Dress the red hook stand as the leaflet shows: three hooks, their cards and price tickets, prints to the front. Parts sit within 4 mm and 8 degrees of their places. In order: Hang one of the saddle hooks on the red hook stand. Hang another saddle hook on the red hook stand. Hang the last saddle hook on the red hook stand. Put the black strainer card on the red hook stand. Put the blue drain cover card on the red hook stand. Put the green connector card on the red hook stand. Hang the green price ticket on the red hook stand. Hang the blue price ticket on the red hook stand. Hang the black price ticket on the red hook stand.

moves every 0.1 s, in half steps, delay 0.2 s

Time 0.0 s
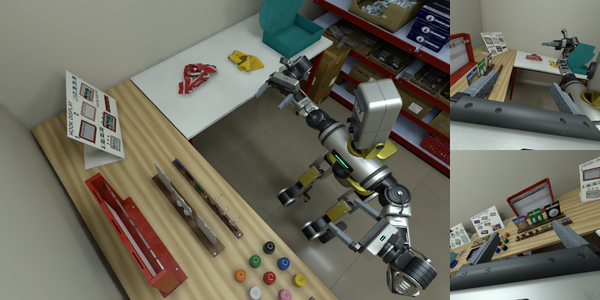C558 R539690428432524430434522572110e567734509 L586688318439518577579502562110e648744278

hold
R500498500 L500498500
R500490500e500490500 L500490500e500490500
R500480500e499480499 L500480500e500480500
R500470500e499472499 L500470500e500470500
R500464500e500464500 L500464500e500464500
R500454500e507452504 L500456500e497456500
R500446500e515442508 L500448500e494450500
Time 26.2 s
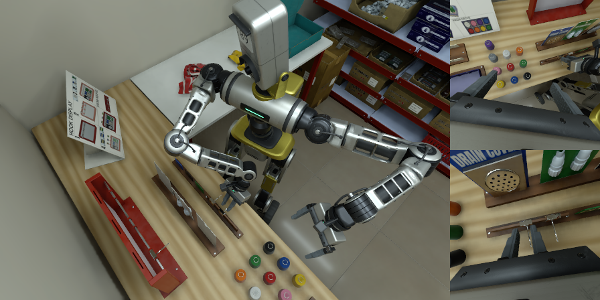C558 R500768350462586466435501576024e455696383 L557705304451586489479500598110e643666350

hold
hold
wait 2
R497510500
R496520502
R496530502
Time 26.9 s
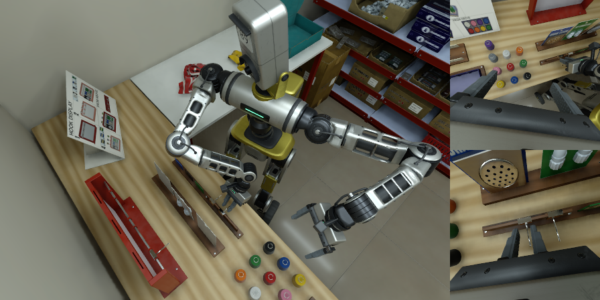C558 R500771350462586466434501576024e455698383 L557705304451586489479500598110e643666350

R497534500
R499530501
R500522500
R500512500
hold
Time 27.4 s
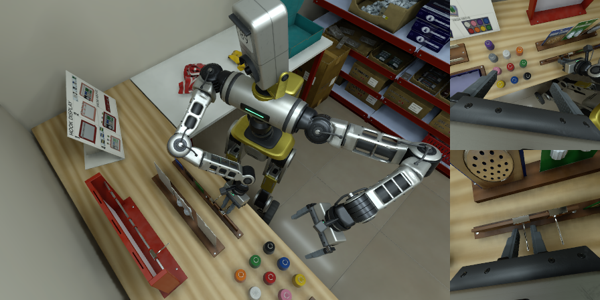C558 R499778351462586467435500576024e456702384 L557705304451586489479500598110e643666350

hold
R500500500500500500476
hold
hold
hold
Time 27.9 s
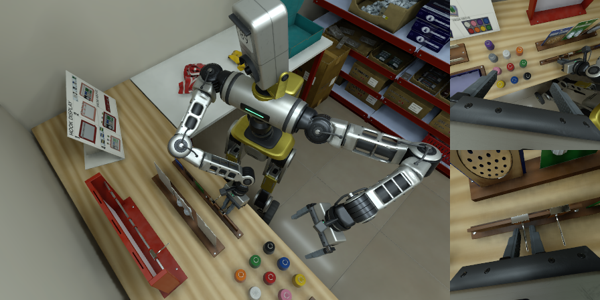C558 R499779351462586466434501576004e456703384 L557705304451586489479500598110e643666350

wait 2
R500490500
R500478500
R500464500501500499500
R500454500
R494446498
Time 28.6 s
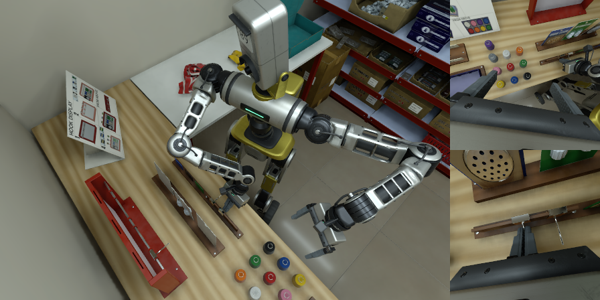C558 R499776351462586467434501576003e456702384 L557705304451586489479500598110e643666350

R486438495e481456497
R467426489
R449420482
R438420477 L500500500
R435422477
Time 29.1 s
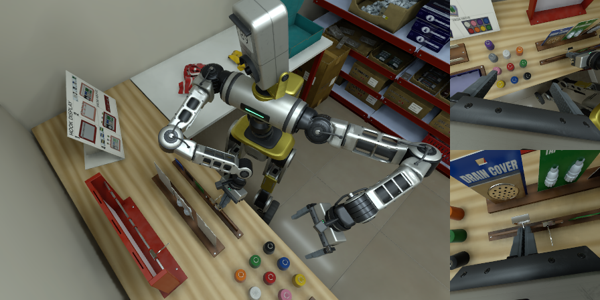C558 R494759349463587467434501575003e450691384 L557705304451586489479500598110e643666350

R430426476
R427432473
R423436472
R419438471
R416444468
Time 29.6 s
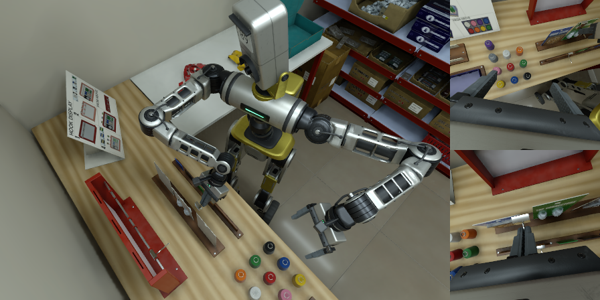C558 R476739342463587467434501575003e435677393 L557705304451586489479500598110e643666350

R414450467
R412456467e475474537
R409460467
R409466467
R407470466
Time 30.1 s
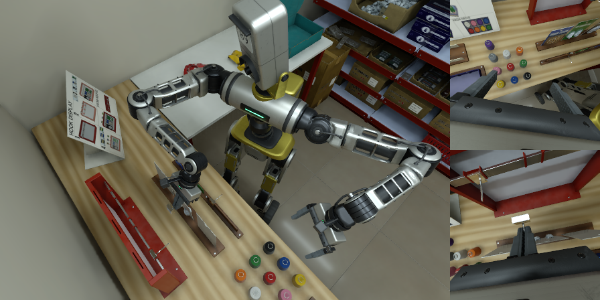C558 R452725334463587467434500575003e426669405 L557705304451586489479500598110e643666350

R404474466
R410476469499500501500
R427488473
R448500481
R474514490
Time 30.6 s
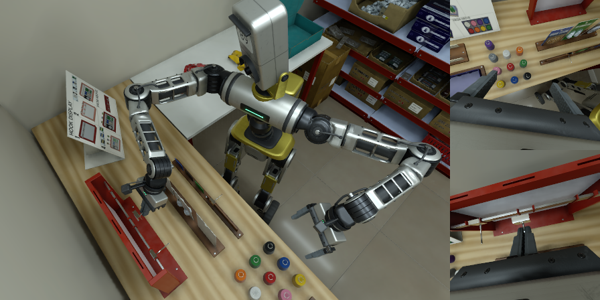C558 R427717325463587467434501576003e422667411 L557705304451586489479500598110e643666350

R491520498
R499514499
hold
hold
R501500501
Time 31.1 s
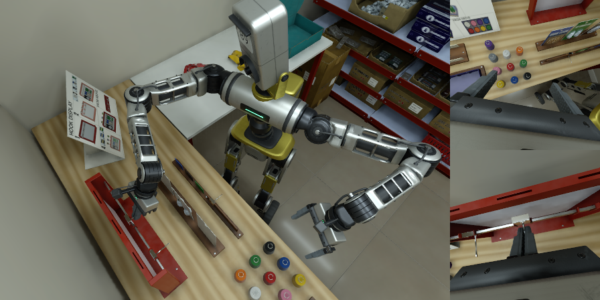C558 R422721323462586467434500575003e422670411 L557705304451586489479500598110e643666350

hold
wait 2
R501502499
R503504500
R503506500
R503510500
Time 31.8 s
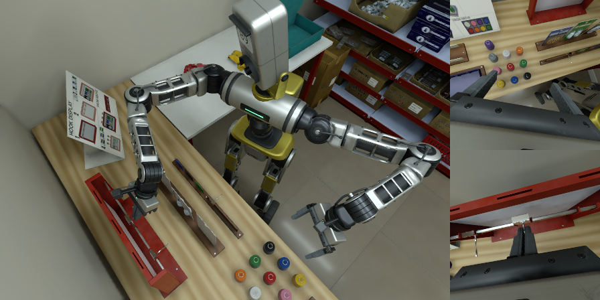C558 R422721323462586467434501576003e422670411 L557705304451586489479500598110e643666350

R503514500
R501518501
R500520500
R499520499
R499520499
